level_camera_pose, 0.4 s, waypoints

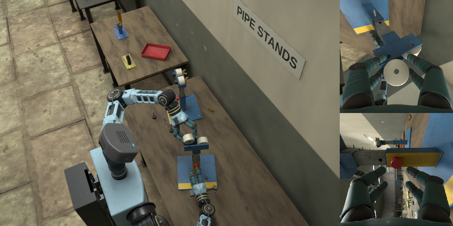R 0 1492 817, -24 1 97, 0 100 -1, 41, tips 18 -29 131, 19 28 131, -19 29 131, -19 -28 131. L -13 1286 901, 44 69 -57, 86 -50 5, 41, tips 18 29 131, 19 -28 130, -19 -31 131, -19 31 131. Base. Camera 2375, -6 77 63, 100 8 0
R500873454476501597500600499041t500500500i500500500m500500500r500500500 L497822475544569443586450505041t500500500i500500500m500500500r500500500 B500500500

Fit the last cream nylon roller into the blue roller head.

L497822475544569442586450505049i500492502m500540484r500460484
